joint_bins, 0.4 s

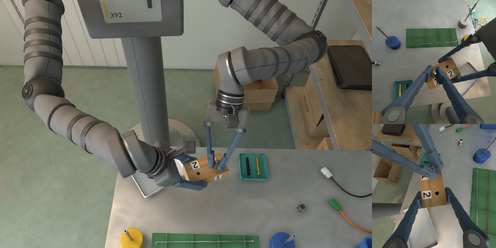R joints 67 1 -60 65 -125 97 -82, 564 164 101, -16 58 -80, 96 27 1, 59. L joints 55 53 -49 123 -156 102 8, 559 220 146, 53 -16 -83, -30 -95 -1, 7. Camera 886 121 819, -56 3 -83, 6 100 0

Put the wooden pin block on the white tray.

128 128 128 128 128 128 128 93 124 128 127 128 126 124 129 0
